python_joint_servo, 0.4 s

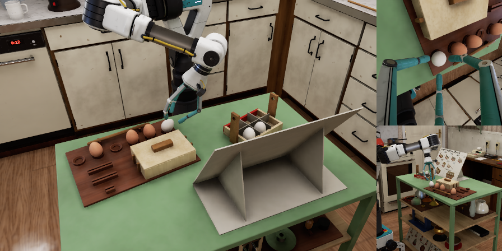R joints 120 40 -122 100 -81 100 8, 473 -273 76, -21 -45 -87, -65 -60 46, 48, tips 0 -31 200, 26 15 200, -26 15 199. Torso joints 254. Base. Camera 1342 -627 737, -72 34 -60, 45 89 -3
arm.servo_j([2.090, 0.696, -2.125, 1.740, -1.422, 1.750, 0.140])
arm.gripper.move(0.048)
arm.move_thumb(0.000, -0.031, 0.200)
arm.move_index(0.026, 0.015, 0.200)
arm.move_middle(-0.026, 0.015, 0.199)
torso.move(0.254)
base.move(0.000, 0.000, 0.000)

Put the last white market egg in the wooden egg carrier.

arm.servo_j([2.061, 0.614, -2.140, 1.679, -1.413, 1.808, 0.074])
